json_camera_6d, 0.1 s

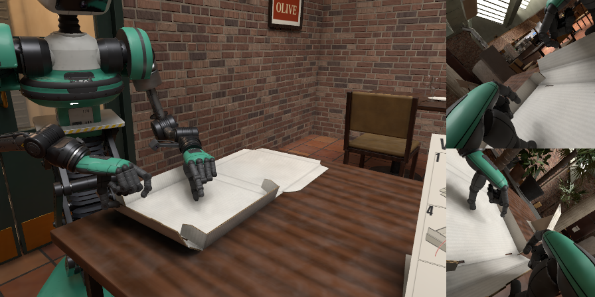R -201 121 699, 38 92 10, 92 -38 0, 31, tips 17 16 107, 15 80 111, 6 44 74, -10 40 66, -22 39 60. L -65 118 826, 18 96 -23, -25 27 93, 47, tips 14 -5 125, 15 -90 126, 6 -44 74, -10 -40 66, -21 -39 59. Base. Camera 1182, 0 -95 -30
{"right": {"position": [-0.201, 0.121, 0.699], "rotation": [-0.036, -0.098, 0.995, 0.924, -0.381, -0.004], "gripper": 0.031, "thumb": [0.017, 0.016, 0.107], "index": [0.015, 0.080, 0.111], "middle": [0.006, 0.044, 0.074], "ring": [-0.010, 0.040, 0.066], "little": [-0.022, 0.039, 0.060]}, "left": {"position": [-0.065, 0.118, 0.826], "rotation": [-0.950, 0.114, -0.292, -0.253, 0.269, 0.929], "gripper": 0.047, "thumb": [0.014, -0.005, 0.125], "index": [0.015, -0.090, 0.126], "middle": [0.006, -0.044, 0.074], "ring": [-0.010, -0.040, 0.066], "little": [-0.021, -0.039, 0.059]}, "base": [0.000, 0.000, 0.000]}

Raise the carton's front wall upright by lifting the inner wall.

{"right": {"position": [-0.176, 0.101, 0.720], "rotation": [-0.032, -0.106, 0.994, 0.920, -0.391, -0.012], "gripper": 0.029, "thumb": [0.022, 0.018, 0.107], "index": [0.015, 0.080, 0.111], "middle": [0.006, 0.044, 0.074], "ring": [-0.010, 0.040, 0.067], "little": [-0.021, 0.039, 0.060]}, "left": {"position": [-0.066, 0.142, 0.830], "rotation": [-0.949, 0.100, -0.299, -0.262, 0.282, 0.923], "gripper": 0.065, "thumb": [0.026, 0.013, 0.121], "index": [0.015, -0.090, 0.126], "middle": [0.006, -0.044, 0.074], "ring": [-0.010, -0.040, 0.066], "little": [-0.022, -0.039, 0.059]}, "base": [0.000, 0.000, 0.001]}
